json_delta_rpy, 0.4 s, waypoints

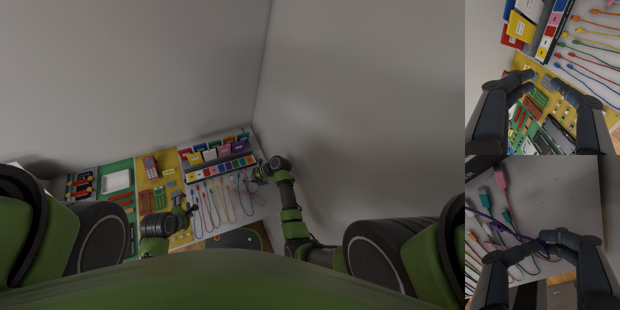R 409 -117 57, 0 0 -100, 4 -100 0, 0, tips 0 -4 128, 12 4 130, -12 4 130. L 256 219 204, 70 14 -70, -55 -52 -65, 25, tips 0 22 145, 12 -21 147, -12 -20 147. Base. Head 3 62. Camera 95 3 953, 47 2 -88, 5 -100 0

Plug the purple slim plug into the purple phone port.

{"right": {"position": {"x": -0.1, "y": -0.8, "z": 0.2}, "thumb": {"thumb_x": 0.0, "thumb_y": 3.3, "thumb_z": -1.3}, "index": {"index_x": 0.0, "index_y": -2.4, "index_z": -1.1}, "middle": {"middle_x": 0.0, "middle_y": -2.3, "middle_z": -1.1}}, "left": {"position": {"x": 0.4, "y": -0.3, "z": -0.7}, "rotation": {"roll": -0.3, "pitch": -0.4, "yaw": -0.2}, "thumb": {"thumb_x": 0.0, "thumb_y": -0.8, "thumb_z": 0.3}, "index": {"index_x": 0.0, "index_y": 0.1, "index_z": 0.2}, "middle": {"middle_x": 0.0, "middle_y": 0.6, "middle_z": -0.4}}, "base": {"forward": 0.2, "left": -0.1, "turn_left": 0.0}, "head": {"pan": -0.1, "tilt": 0.0}}
